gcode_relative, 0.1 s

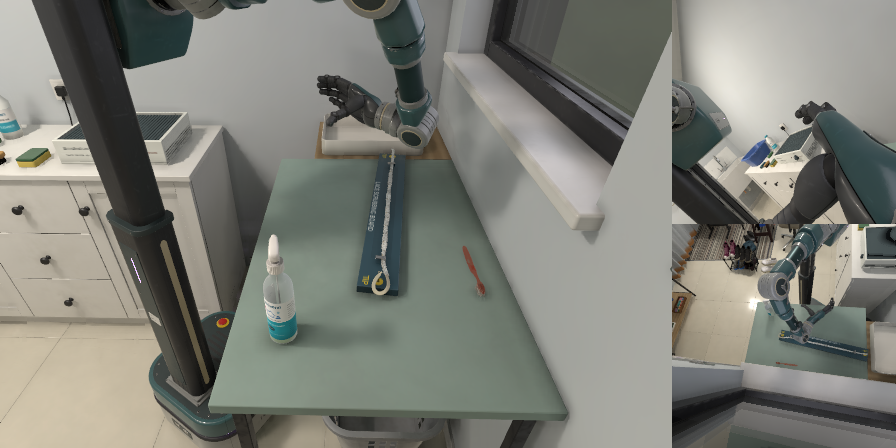R 208 -323 344, -66 75 -5, 72 65 22, 96, tips 16 -36 107, 21 130 107, 4 131 108, -13 131 105, -31 125 83. Base. Camera -494 -846 638, 67 46 -58, 56 -83 -1

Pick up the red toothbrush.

M100 (thumb) 1.0 6.0 6.0
M100 (index) -2.0 -7.0 7.0
M100 (middle) 0.0 -31.0 4.0
M100 (ring) 0.0 -22.0 9.0
M100 (little) 1.4 -7.3 7.8
